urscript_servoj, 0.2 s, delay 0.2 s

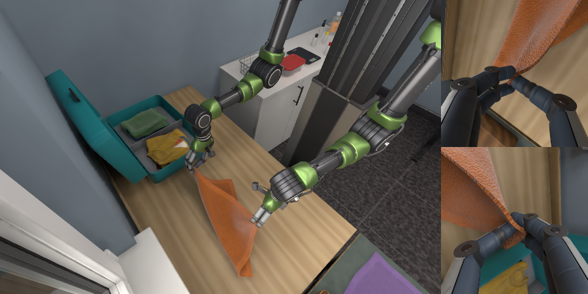R joints -4 5 85 9 -96 4, 556 -161 172, 54 12 -83, 84 -8 54, 0, tips 0 -5 144, 12 2 147, -12 2 146. L joints -7 -2 93 12 -101 21, 491 156 169, 46 -1 -89, -85 -28 -44, 0, tips 0 4 142, 12 -7 144, -12 -5 145. Torso joints 844. Base. Camera 805 310 942, -41 -49 -77, -79 61 3
servoj([-0.0658, 0.0880, 1.4770, 0.1519, -1.6789, 0.0634]) # right
rq_move(255) # right
set_thumb([0.000, -0.005, 0.144]) # right
set_index([0.012, 0.002, 0.147]) # right
set_middle([-0.012, 0.002, 0.146]) # right
servoj([-0.1166, -0.0305, 1.6200, 0.2155, -1.7619, 0.3723]) # left
rq_move(255) # left
set_thumb([0.000, 0.004, 0.142]) # left
set_index([0.012, -0.007, 0.144]) # left
set_middle([-0.012, -0.005, 0.145]) # left
set_torso([0.844])
set_base([0.000, 0.000, 0.0000])

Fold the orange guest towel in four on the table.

servoj([-0.0794, 0.0424, 1.6289, 0.2484, -1.7375, 0.4071]) # right
set_thumb([0.000, 0.026, 0.123]) # right
set_index([0.012, -0.025, 0.129]) # right
set_middle([-0.012, -0.024, 0.130]) # right
servoj([-0.0964, -0.0777, 1.7604, 0.2568, -1.7455, 0.4448]) # left
set_thumb([0.000, -0.021, 0.125]) # left
set_index([0.012, 0.012, 0.134]) # left
set_middle([-0.012, 0.015, 0.134]) # left
set_base([0.000, 0.000, 0.0001])
